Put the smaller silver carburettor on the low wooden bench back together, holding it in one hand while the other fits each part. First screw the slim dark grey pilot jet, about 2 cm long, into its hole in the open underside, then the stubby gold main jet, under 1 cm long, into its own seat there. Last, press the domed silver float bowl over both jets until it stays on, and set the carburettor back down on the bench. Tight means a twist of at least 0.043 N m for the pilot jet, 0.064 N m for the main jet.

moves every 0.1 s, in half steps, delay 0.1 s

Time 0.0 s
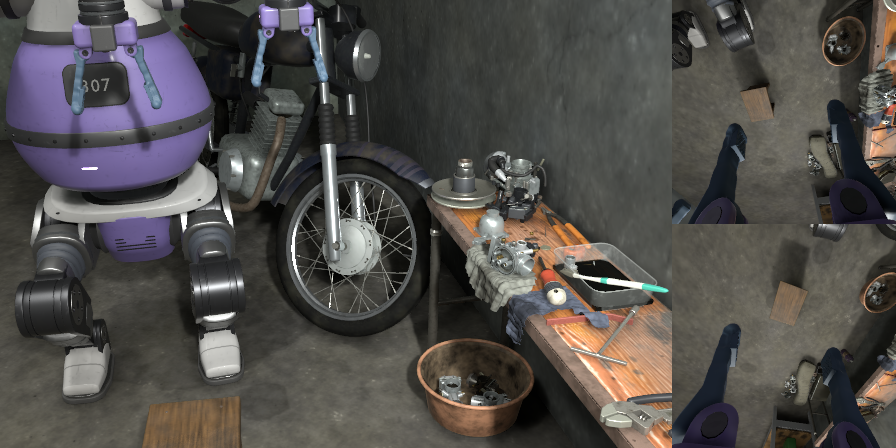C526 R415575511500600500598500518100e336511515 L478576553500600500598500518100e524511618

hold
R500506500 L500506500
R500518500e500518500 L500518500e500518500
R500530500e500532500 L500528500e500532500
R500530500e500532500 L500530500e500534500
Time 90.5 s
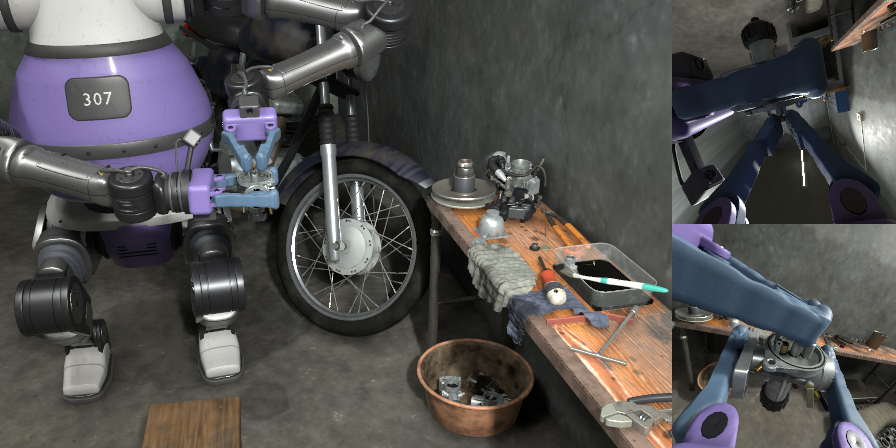C526 R474606505600501509509500400084e348593535 L466594501513525404599501514005e523559597

hold
L500498500
hold
hold
hold
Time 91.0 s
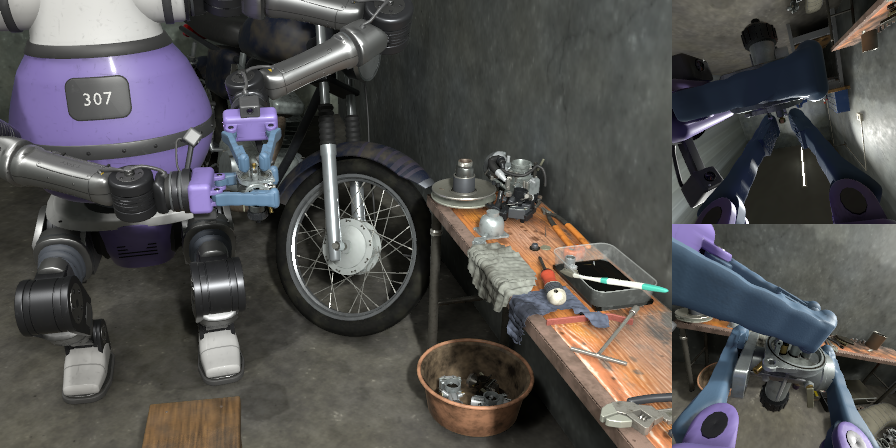C526 R474605505600501509509499400084e348593535 L467594501513525404599501514014e523559597

L500494500504500500500
L499490498510500501500
L501490497523500503500
L502492499540500505500
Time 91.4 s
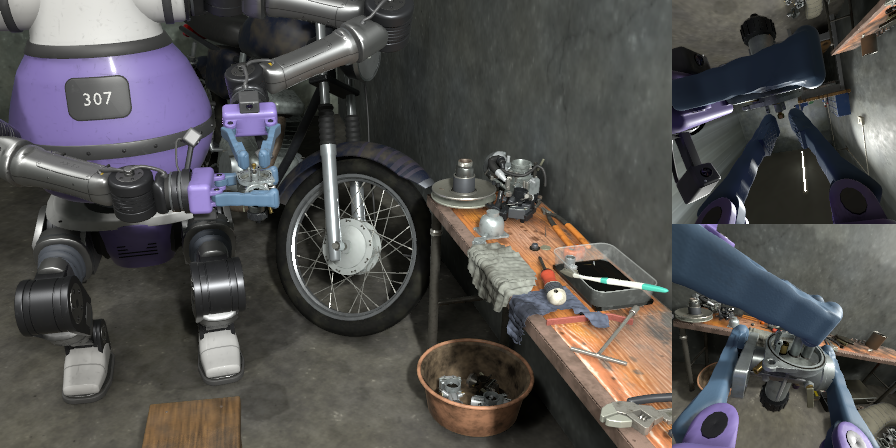C526 R474605505600501509509499400084e348593535 L467593501513530406599501514014e523557597

L500494500551498507500
L500500500557498511500
L500504500560494516500e494458462
L499504503564482525500
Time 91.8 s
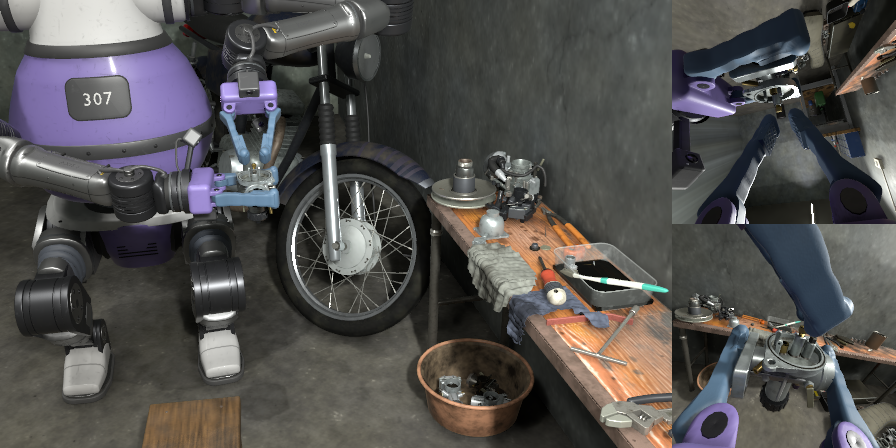C526 R474605505600501509509499400084e348593535 L467592500511565424599502516014e524550593

L497504506562466535500
L496506509559446542500
L496506509554430540500
Re500498500 L496506509550422533500e471492447
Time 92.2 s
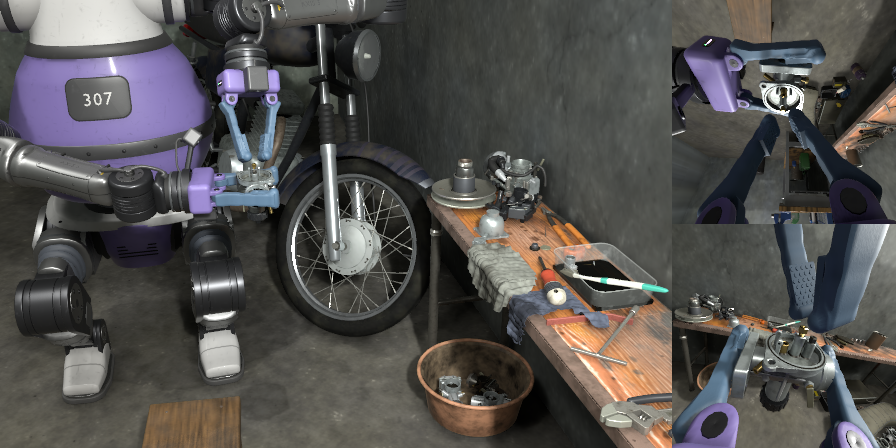C526 R474605505600501509509499400084e348593535 L467593501505593464585514550014e520544581

L498506508543416526486e471494450
L499504505533410518500
L499504505525406511500
L499502503513402506500e491500484
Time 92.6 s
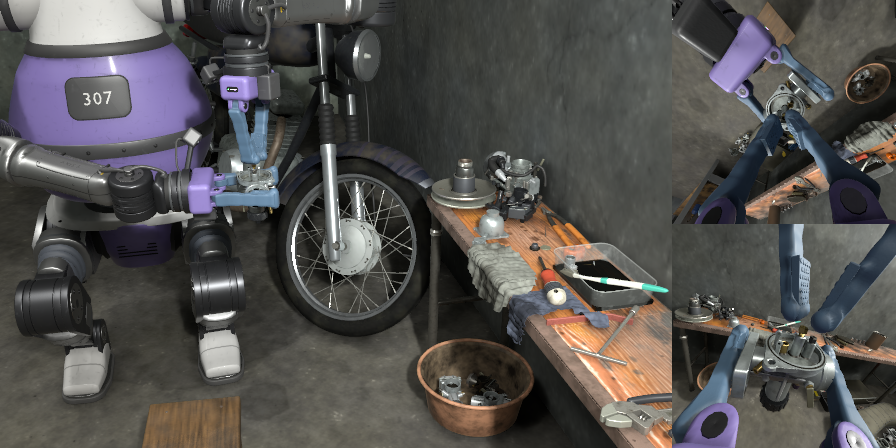C526 R474605505600501509509499400084e348593535 L466594503501600493541507591006e514544571

L500502500504406502500
L500500500501416502500
L500500500500434500500
L500502500500456500500
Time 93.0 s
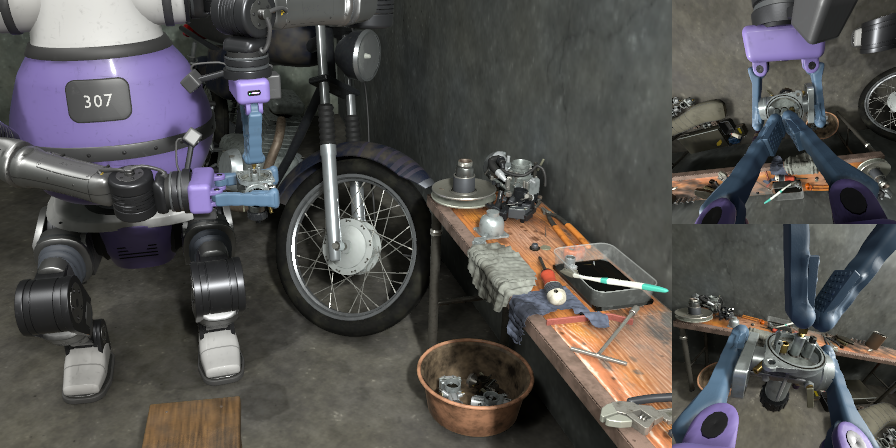C526 R474605505600501509509499400084e348594535 L466594503499600499466501594000e513544569

L500502500500476500500
L500500500500490500500
hold
hold
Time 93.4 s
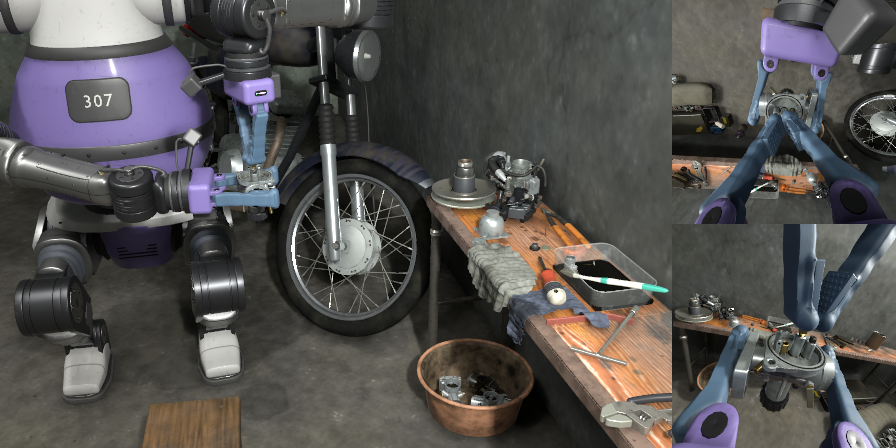C526 R474605505600501509509499400084e348594535 L466594503500600499451501587000e513545569

hold
L498500501
hold
L498502501
hold
L500500500
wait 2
L500510500500550500500e501496502
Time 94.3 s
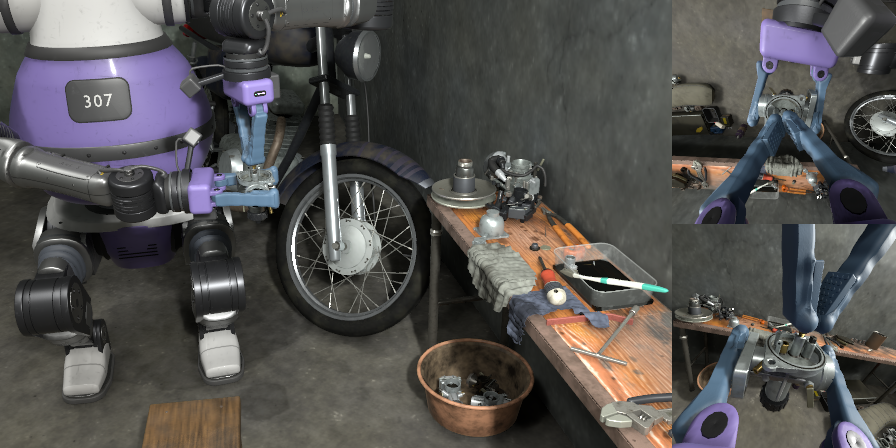C526 R474605505600501509509499400084e348594535 L466595503500600499452501587000e512545569

L500518500500600500500
L500516500499614498500
L501512502499616498500
L501510502499618498500e500498500
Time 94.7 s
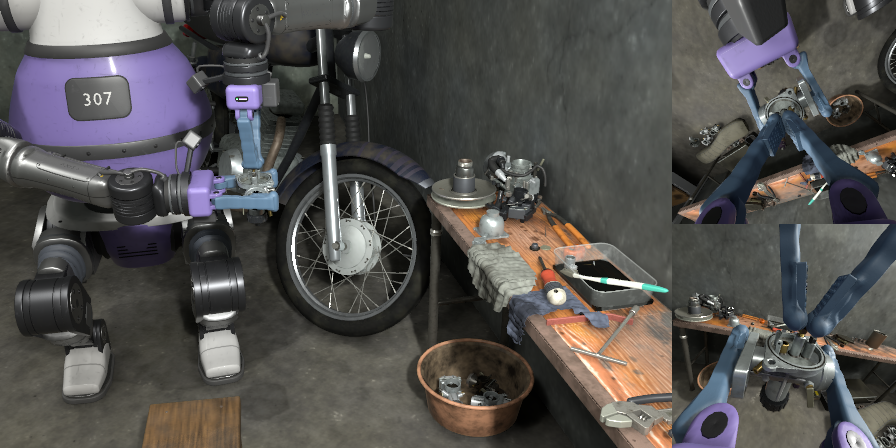C526 R474606505600501508508500400084e348594535 L466596503499600498519502598000e513545569

L501510502501618497500e500498500
L500510500501618497500e499500498
L500512500500618500500e500502500
L500510500500618500500e500500500
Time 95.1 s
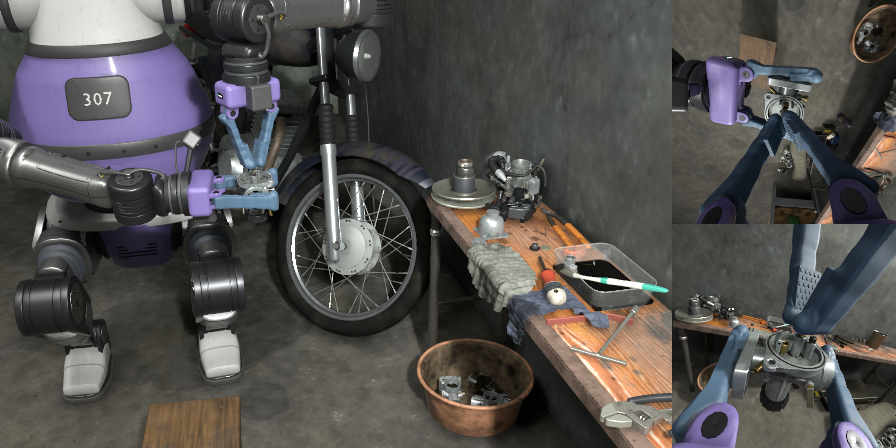C526 R474606505600500508508500400084e348594536 L466596503499600499589501546000e513544569

L501510502499618498500
L501510502499618498500
L501510502501616497500
L500510500501616497500e499500498
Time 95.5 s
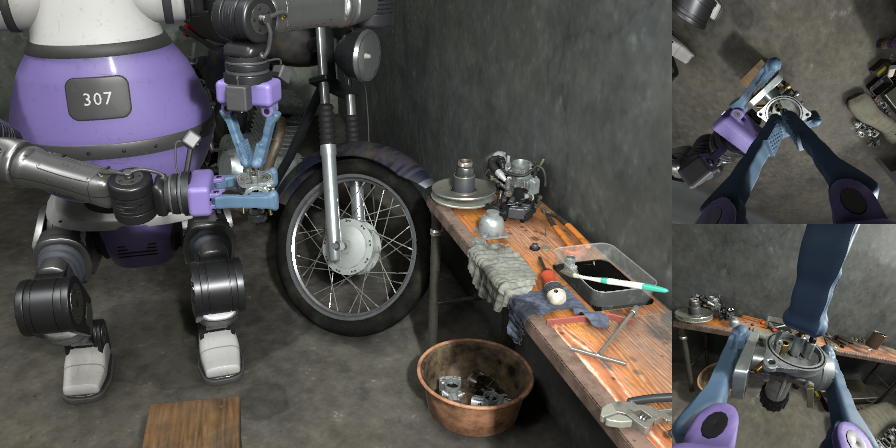C526 R474606505600500509509500400084e348594536 L466596503499600499591501459000e513544569

L500512500499618498500e500496500
L500512500500618500500
L501510502499618498500
L498512501499618498500
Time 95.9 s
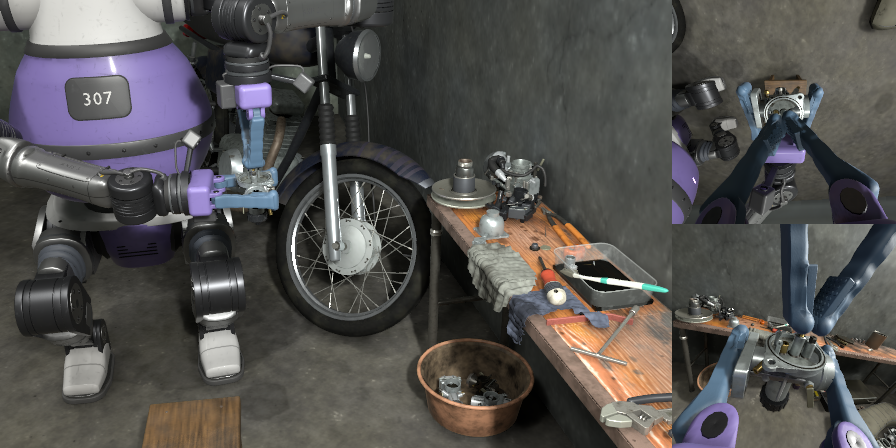C526 R474606505600500509509500400084e348594536 L466596503499600499525500403000e513543569

L498512501499618498500
L498512501500618500500e499500498
L501512502500618500500e500496500
L501510502499616498500
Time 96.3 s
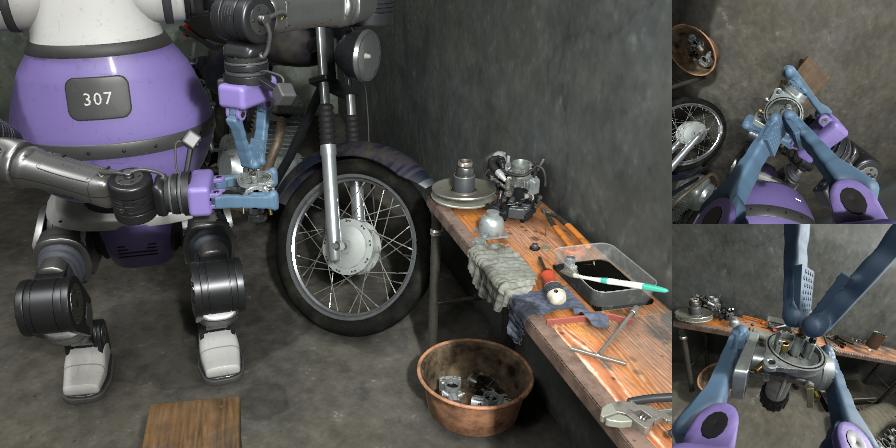C526 R474606505600500509509500400084e348594536 L466596503499600499440499420000e512544569

L501510502499614498500
L501500502500596500500
L501492502502562499500
L498492501500490500500e498494497
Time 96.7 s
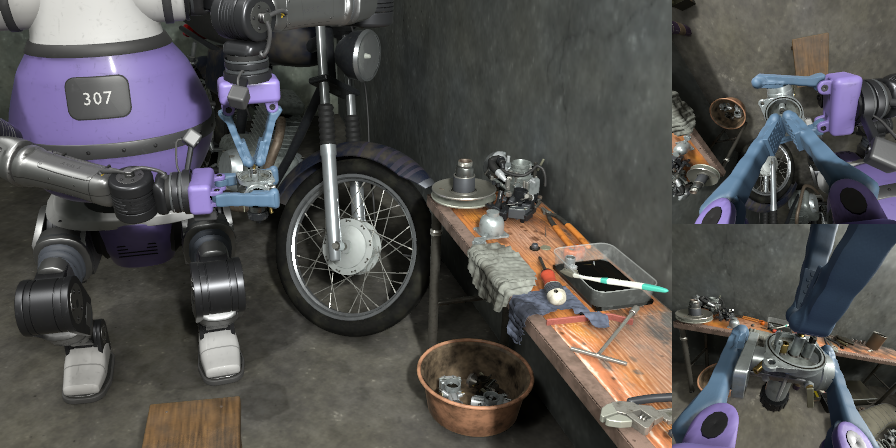C526 R474605505600500509509500400084e348593536 L466595503499600500401499484000e513544569

L497498499500424500500e499496498
L500500500500394500500
L500500500500388500500
L501500502501388502500e500498500
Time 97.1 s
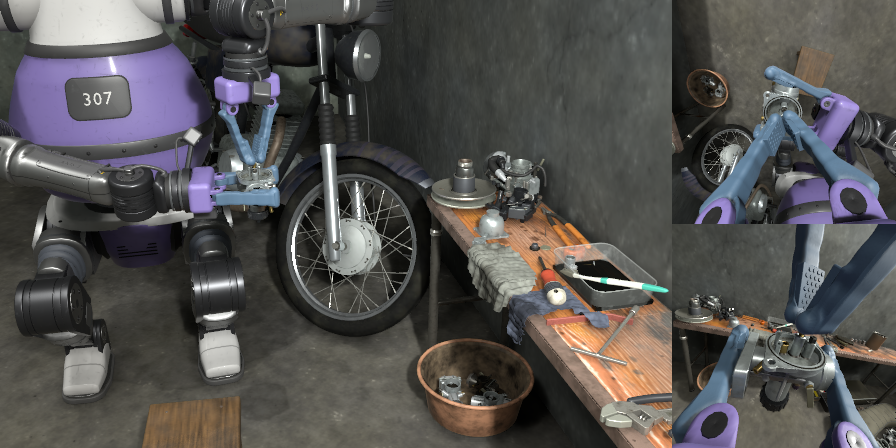C526 R474605505600500509509499400084e348593535 L466594503500600499425499434000e512543569

L500500500501388502500
L500498500500388500500
L500500500500388500500e503496501
L500500500501388502500
